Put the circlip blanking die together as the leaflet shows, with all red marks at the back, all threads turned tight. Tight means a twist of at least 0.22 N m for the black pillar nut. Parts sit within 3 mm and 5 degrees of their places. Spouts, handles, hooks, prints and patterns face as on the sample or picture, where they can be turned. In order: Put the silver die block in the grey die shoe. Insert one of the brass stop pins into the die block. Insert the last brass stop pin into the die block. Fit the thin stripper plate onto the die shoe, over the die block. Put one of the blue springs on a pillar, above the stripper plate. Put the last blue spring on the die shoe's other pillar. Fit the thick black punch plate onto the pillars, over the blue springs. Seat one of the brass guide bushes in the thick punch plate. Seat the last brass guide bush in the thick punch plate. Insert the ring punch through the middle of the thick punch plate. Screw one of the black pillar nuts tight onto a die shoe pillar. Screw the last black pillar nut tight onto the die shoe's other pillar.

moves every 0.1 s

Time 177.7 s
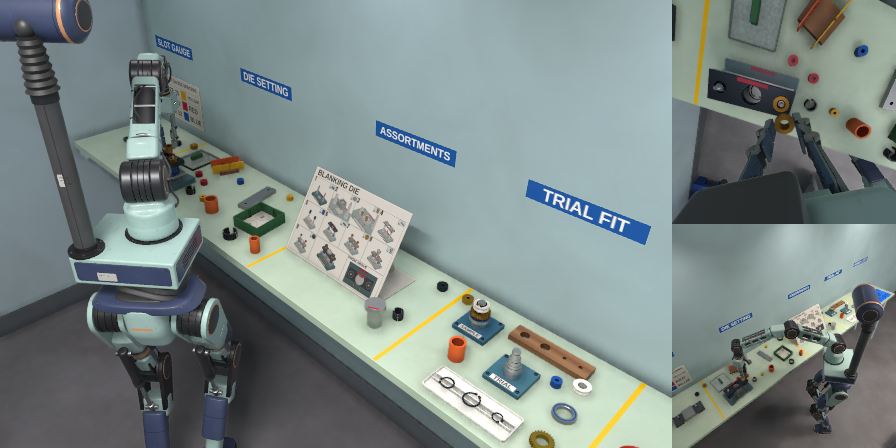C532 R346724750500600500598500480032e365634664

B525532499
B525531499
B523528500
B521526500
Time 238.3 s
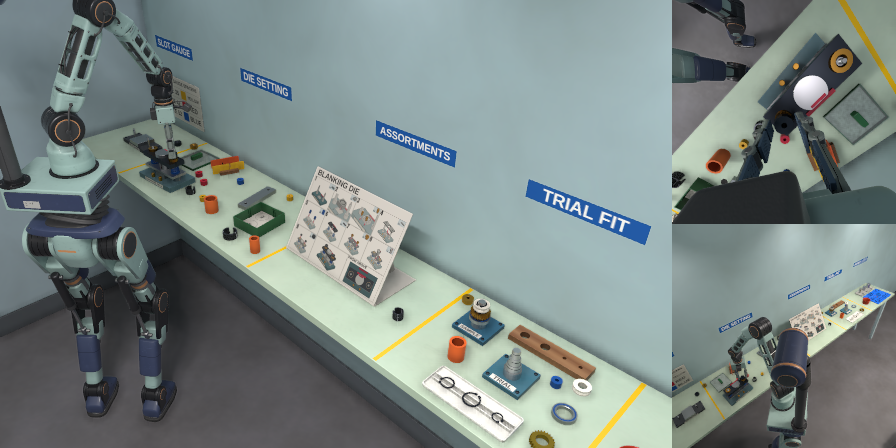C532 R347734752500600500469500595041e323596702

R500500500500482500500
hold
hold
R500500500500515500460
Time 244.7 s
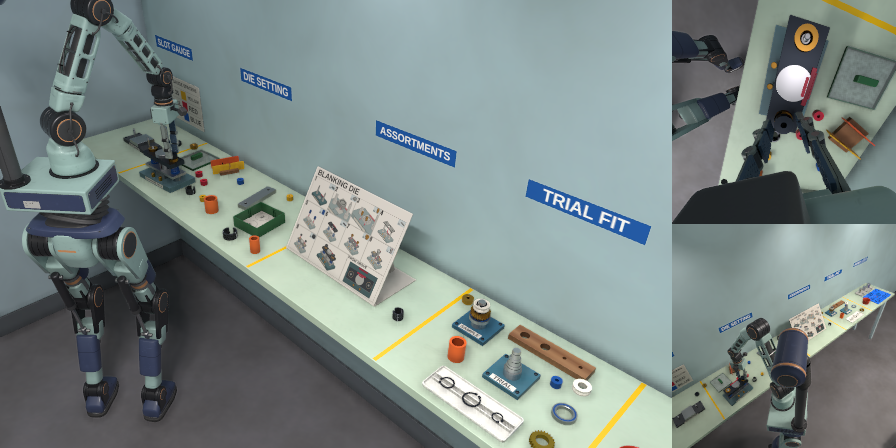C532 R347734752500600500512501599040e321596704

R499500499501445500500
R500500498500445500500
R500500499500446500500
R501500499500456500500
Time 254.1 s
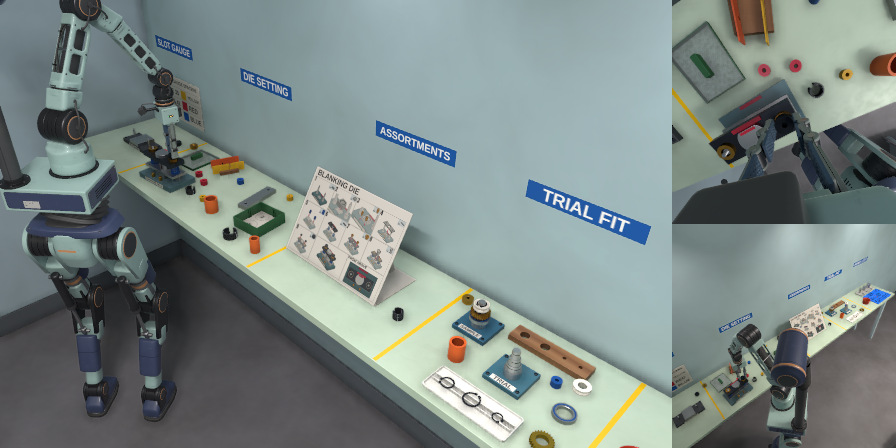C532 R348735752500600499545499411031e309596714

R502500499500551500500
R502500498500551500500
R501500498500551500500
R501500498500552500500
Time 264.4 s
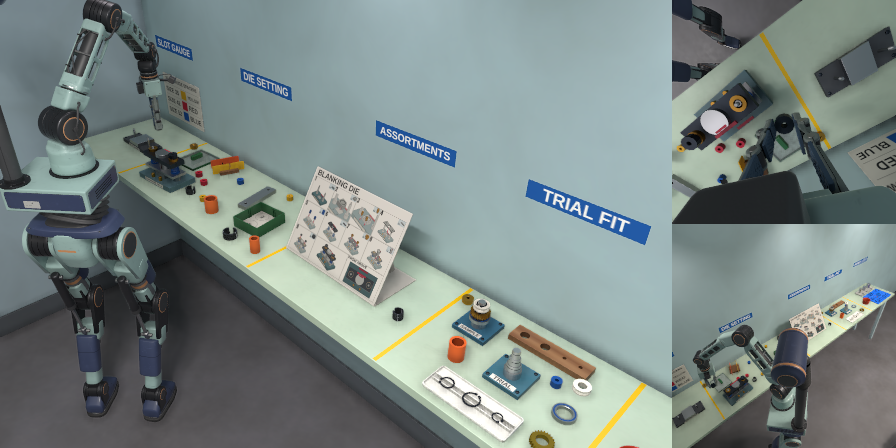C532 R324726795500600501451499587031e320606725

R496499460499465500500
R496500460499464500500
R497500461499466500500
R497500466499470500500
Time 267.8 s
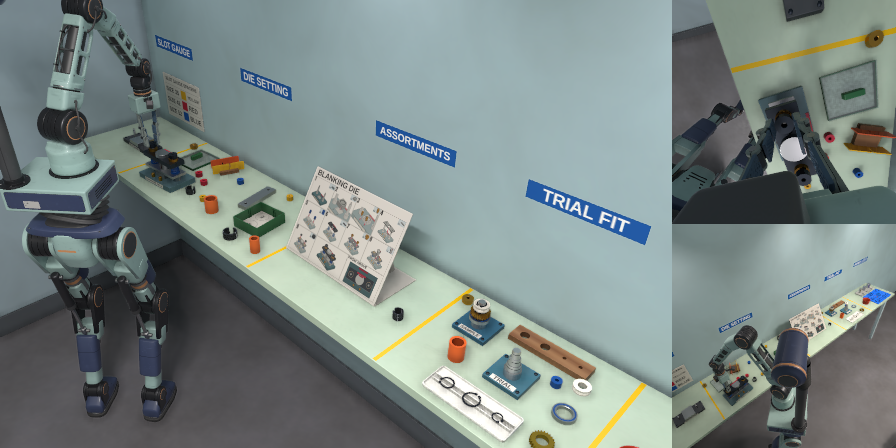C532 R323733774500600499577500563031e309598718

R502502502500556500500
R502502501500556500500e485501506
R502502501500556500500
R502502501500557500500
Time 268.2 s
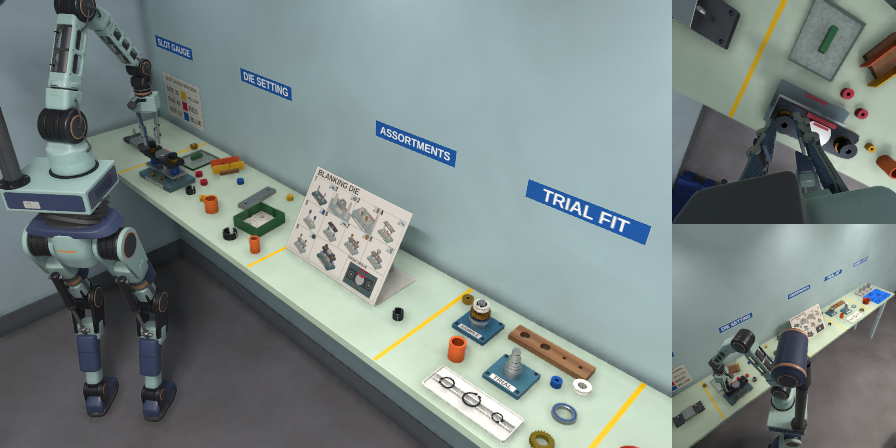C532 R323733774500600499599500486031e303598720

R502502500500557500500
R502502500500556500500
R502502499500557500500
R502502499500555500500
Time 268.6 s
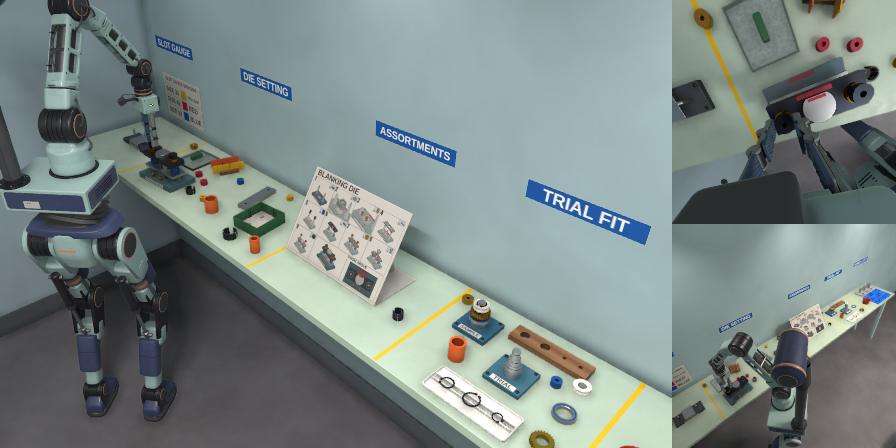C532 R324733774500600500557500418031e297599722

R501502499500556500500
R501502499500556500500
R501502498500556500500
R500502498500556500500
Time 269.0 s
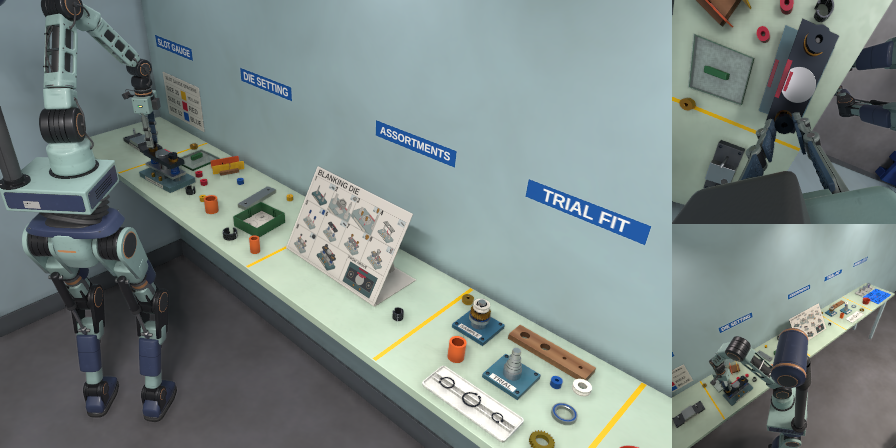C532 R324733774500600500488500401031e291600724

R500502498500556500500
R499502498500556500500e481506508
R499502499500557500500
R499502499500556500500
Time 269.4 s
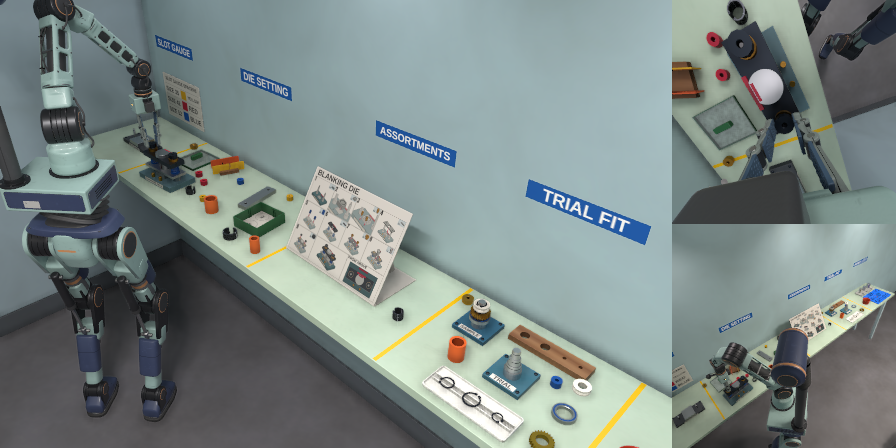C532 R324733774500600500413500450031e283601726

R498502499500556500500
R498502499500554500500
R498502500500546501500
R498502500500535501500
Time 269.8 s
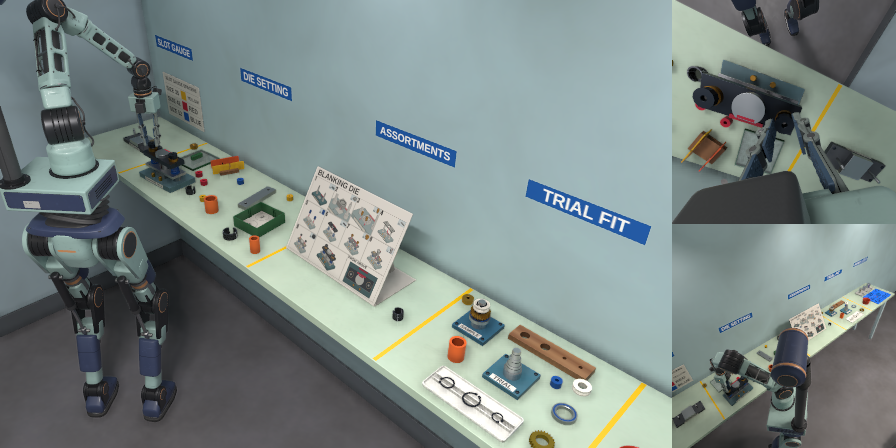C532 R323733774500600500402500520031e276605729

R499502500500519500500
hold
R499502500500502501500
hold
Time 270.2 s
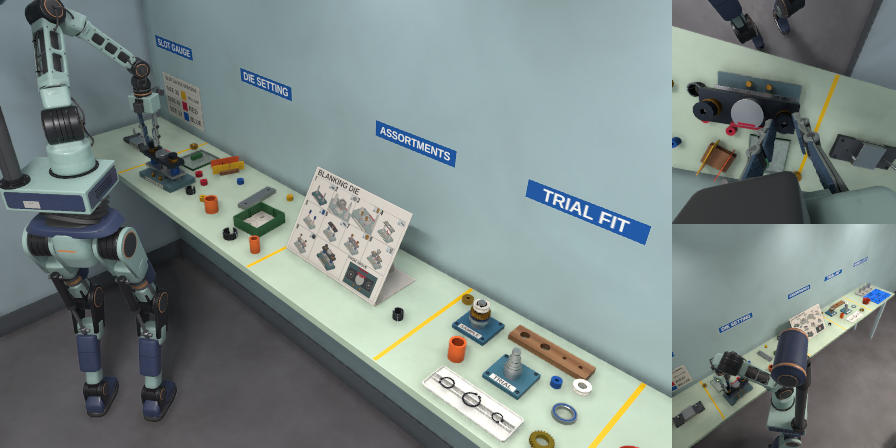C532 R323733774500600500405500530031e274605730

hold
R499502500500485501510
R500502500500469500500
R500501500500456500500
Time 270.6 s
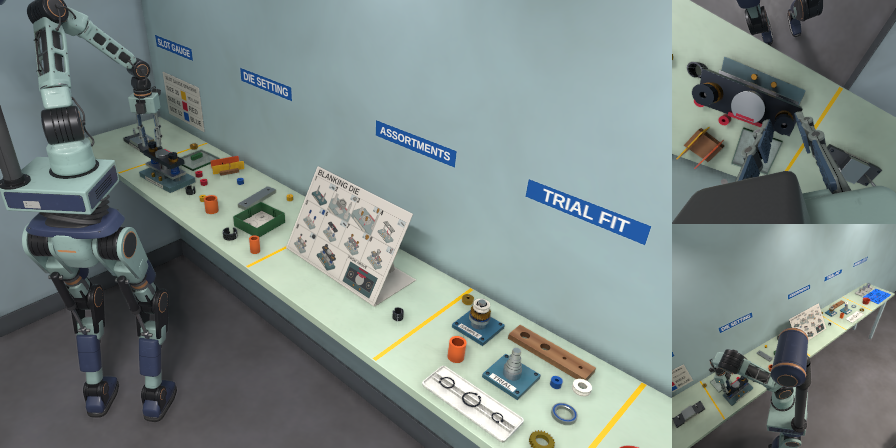C532 R323734774501600500400501501041e276605729

R501500500500448500500
R501499500500446501500
R502499500500446501500
R501500500501445500500
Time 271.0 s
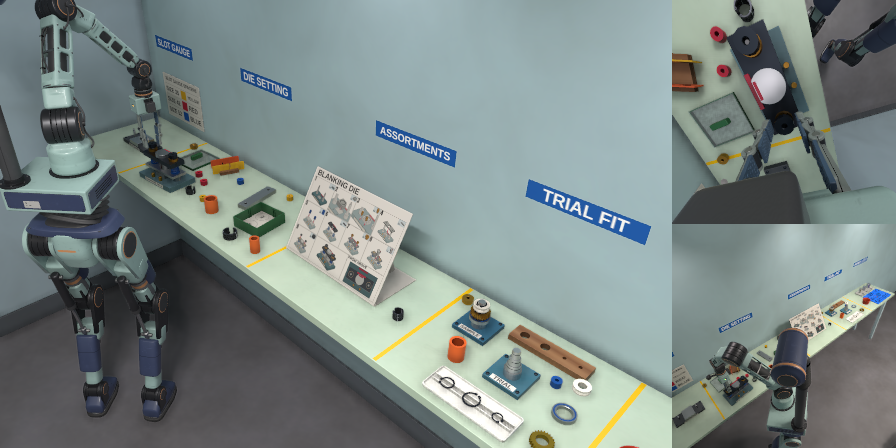C532 R324734773500600499430500428041e284601726

R501500501501445500500
R501500501500444500500
R501499501500445500500
R500500501500445500500
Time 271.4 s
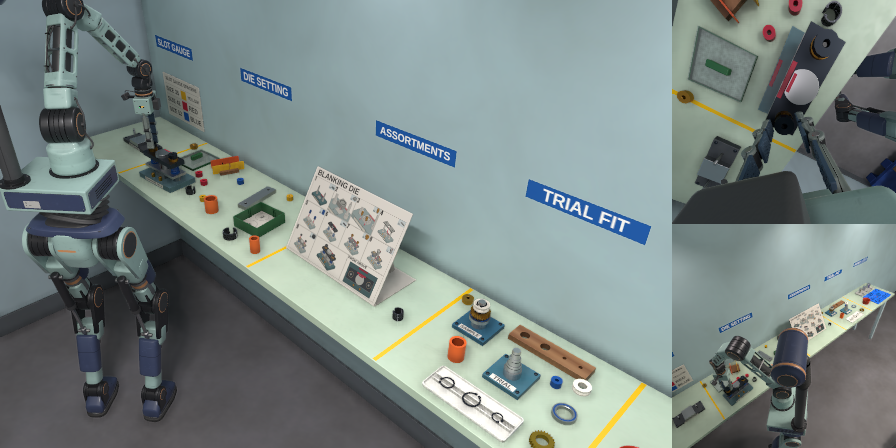C532 R324734774500600500506500400041e291599724

R500500501500445500500
R500500502500445500500
R500499501501445500500
R499500501500446500500
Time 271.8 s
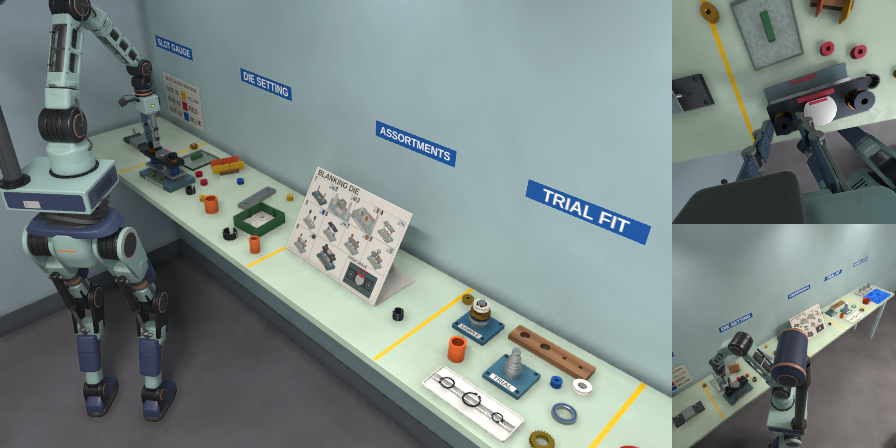C532 R324734774500600500578500437041e298598722

R499500501500445500500
R499500501500445500500
R499500500500444500500
R499500500500446500500
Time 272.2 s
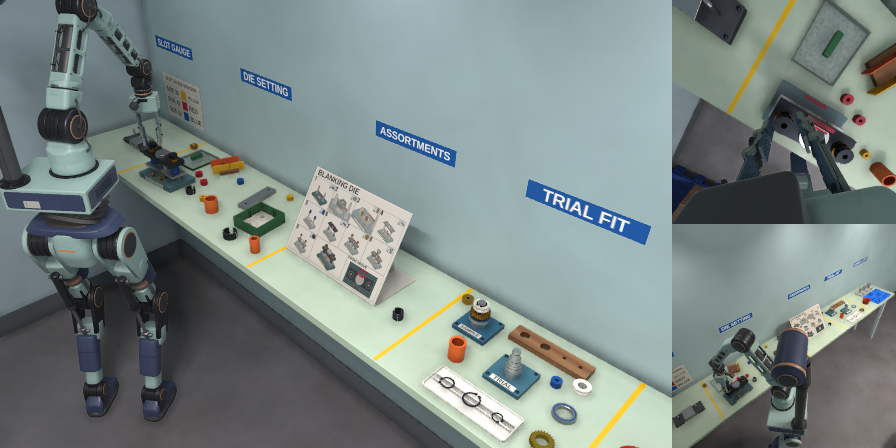C532 R323734774500600500599500515041e303598720

R499500500500446500500
R499499500500445500500
R499500499500445500500
R499500499500445500500
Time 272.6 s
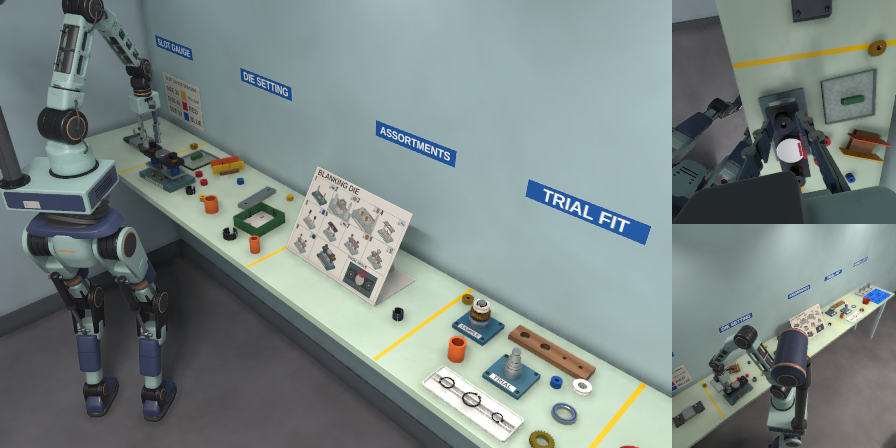C532 R323734774500600500564500577041e309598718

R499500499500446500500
R500500499500445500500
R500500499500445500500
R500500499500445500500
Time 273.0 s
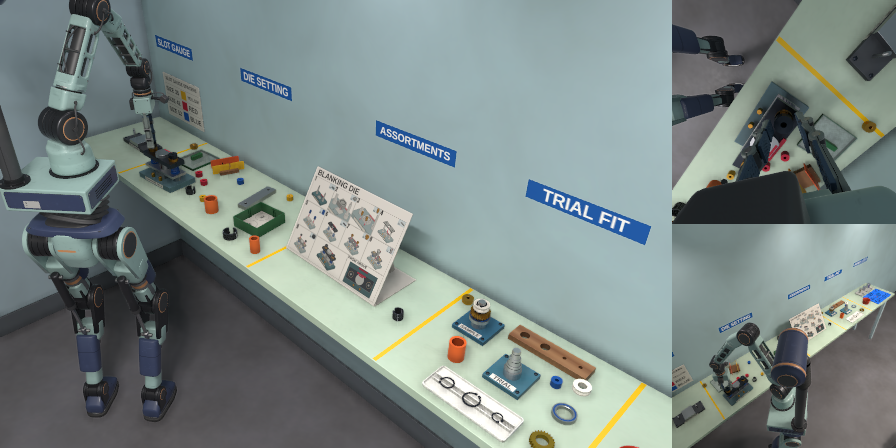C532 R323734774500600500488500599041e315599716

R500500499500445500500
R500500499500445500500
R500500499500447500500
R501500499500456500500
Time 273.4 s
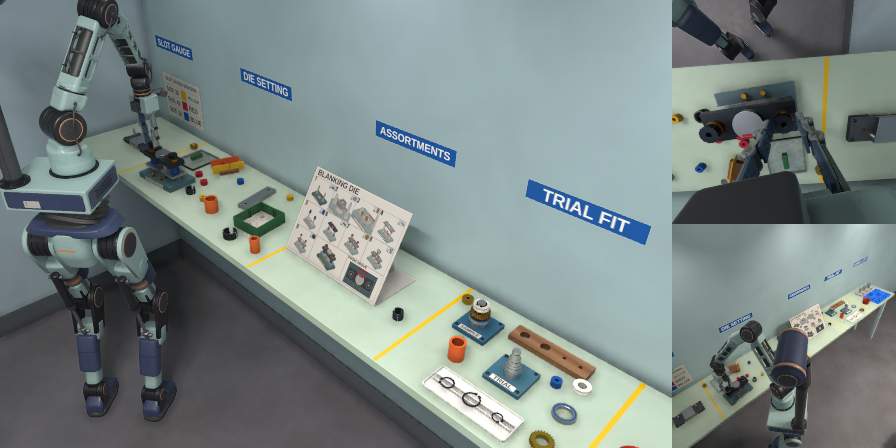C532 R323734774500600500414500552041e321600714

R501500499500466500500
R500500499500482500500
hold
hold
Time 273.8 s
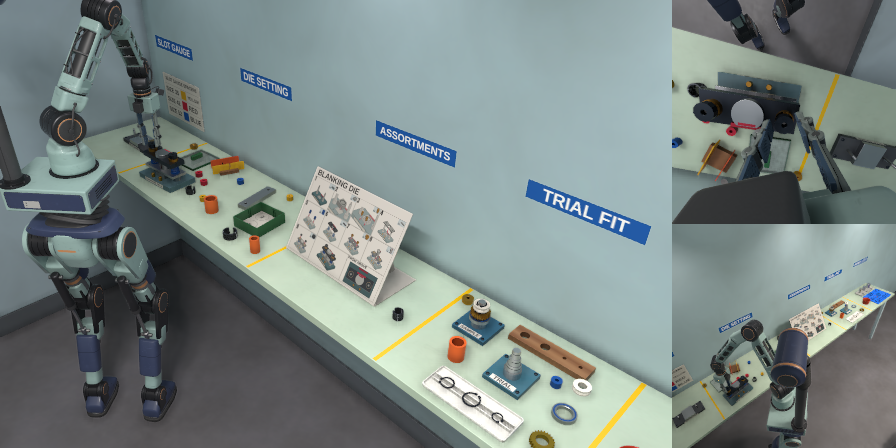C532 R323734773500600500405500531041e324600713

hold
R500500501500515500460
R500500501500531500500
R499500501500543500500
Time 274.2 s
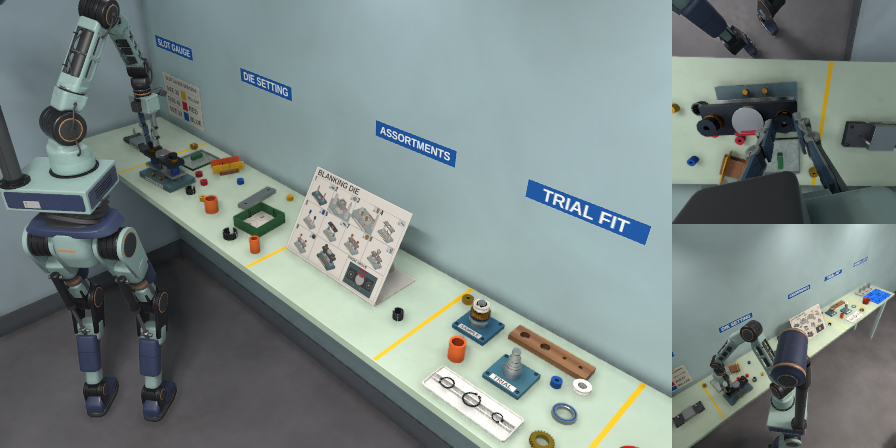C532 R323734774500600500418500558032e322600713

R499500501500551501500
R499500501500555501500
R499500501500555500500
R499500502500555500500
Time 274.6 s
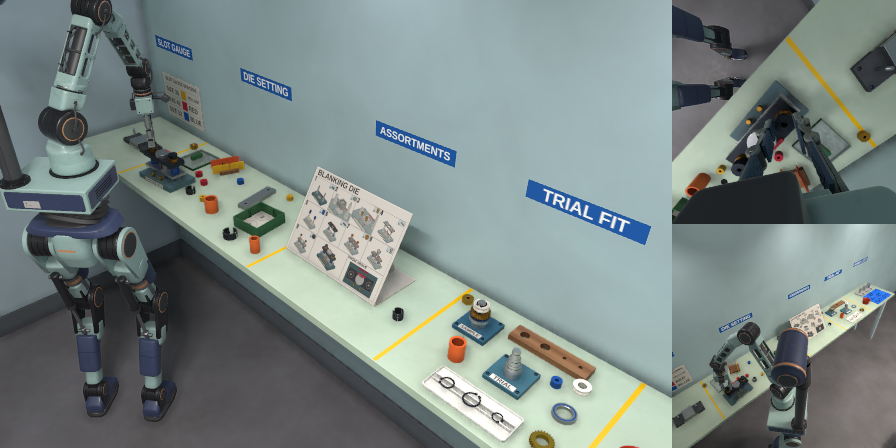C532 R323734774500600500475500597032e316599715

R499500502500556500500
R499500502500555500500
R500500503500555500500e483499506
R500500503500554500500
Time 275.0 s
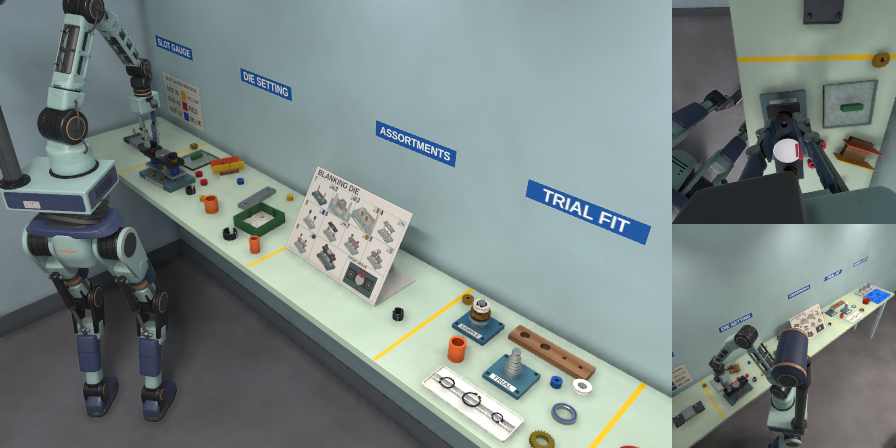C532 R323734774500600500563500578032e310598717

R501500503500555500500
R501500503500555500500
R501500502500556500500
R502500502500556500500
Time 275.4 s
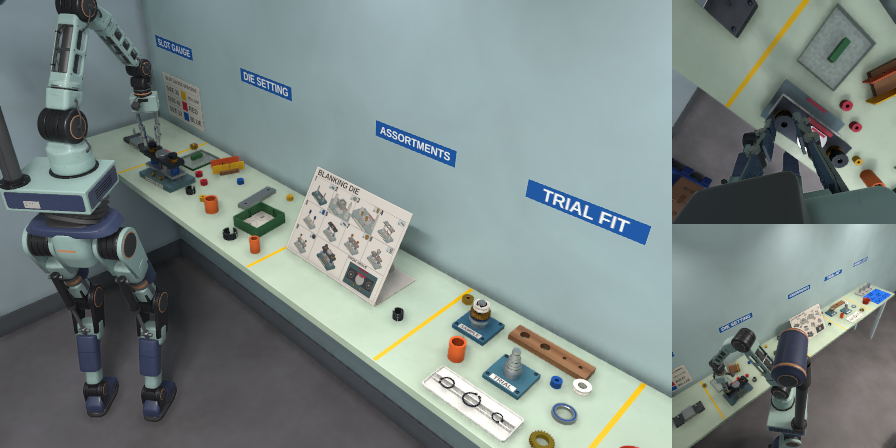C532 R323734774500600500599500516032e304598719

R502500502500555501500
R503500501500555501500
R503501501500555500500
R503501501500555500500
